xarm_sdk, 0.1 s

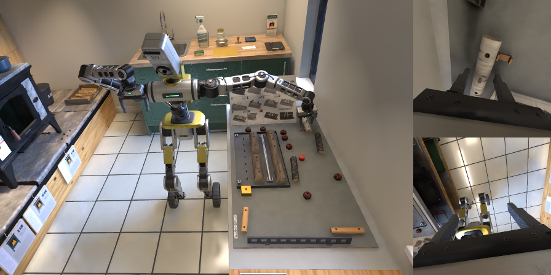R 303 -157 337, 0 0 -100, 0 -100 0, 110. L 58 793 39, -22 12 -97, 0 -99 -12, 54. Base. Camera 1505 333 1037, -80 -9 -60, -5 99 -9
right.set_servo_cartesian([303.1, -157.1, 337.5, -180.0, 0.0, 0.0])
right.set_gripper_position(850)
left.set_servo_cartesian([57.9, 793.2, 39.5, -173.0, 12.4, 1.5])
left.set_gripper_position(415)
base.move(0.0, 0.0, 0.0)

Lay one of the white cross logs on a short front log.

right.set_servo_cartesian([303.2, -157.3, 337.4, -180.0, 0.0, 0.0])
left.set_servo_cartesian([56.1, 794.5, 30.5, -172.9, 12.4, 1.4])
